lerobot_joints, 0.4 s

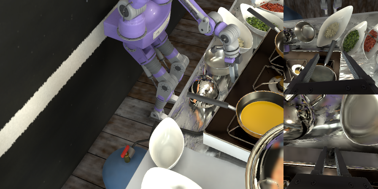R joints 16 33 114 4 72 -11, 556 -344 828, 17 -2 -98, 10 99 0, 25. L joints -22 37 63 -3 82 22, 545 -46 1083, 0 0 -100, 0 100 0, 80. Torso joints 277. Camera 847 -1561 2022, -39 58 -72, 88 46 -11
{"right_j1.pos": 16.5, "right_j2.pos": 33.4, "right_j3.pos": 114.4, "right_j4.pos": 4.4, "right_j5.pos": 72.2, "right_j6.pos": -11.2, "right_grip.pos": 31, "left_j1.pos": -22.2, "left_j2.pos": 36.9, "left_j3.pos": 63.4, "left_j4.pos": -3.2, "left_j5.pos": 82.3, "left_j6.pos": 22.4, "left_grip.pos": 100, "t1.pos": 276.5}

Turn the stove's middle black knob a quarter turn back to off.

{"right_j1.pos": 16.2, "right_j2.pos": 33.7, "right_j3.pos": 114.8, "right_j4.pos": 4.2, "right_j5.pos": 72.2, "right_j6.pos": -10.8, "right_grip.pos": 30, "left_j1.pos": -22.2, "left_j2.pos": 36.9, "left_j3.pos": 63.4, "left_j4.pos": -3.2, "left_j5.pos": 82.3, "left_j6.pos": 22.4, "left_grip.pos": 100, "t1.pos": 276.5}
